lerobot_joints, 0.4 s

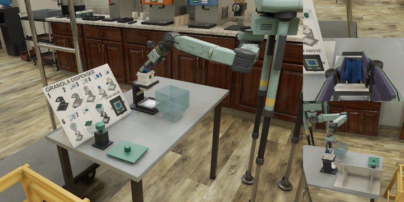R joints -87 95 79 112 87 54 -7, 779 171 235, 66 -24 -71, -35 -94 -1, 33. Torso joints 615. Base. Camera 375 1539 686, 24 -88 -42, -97 -25 -4
{"j1.pos": -86.5, "j2.pos": 94.5, "j3.pos": 78.7, "j4.pos": 111.6, "j5.pos": 87.0, "j6.pos": 54.1, "j7.pos": -7.1, "grip.pos": 27, "t1.pos": 615.1, "forward.pos": 0.0, "left.pos": 0.0, "turn_left.pos": 0.0}

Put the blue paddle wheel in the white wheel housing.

{"j1.pos": -86.7, "j2.pos": 93.7, "j3.pos": 79.9, "j4.pos": 112.1, "j5.pos": 88.1, "j6.pos": 53.2, "j7.pos": -7.2, "grip.pos": 0, "t1.pos": 615.1, "forward.pos": 0.0, "left.pos": 0.1, "turn_left.pos": 0.0}
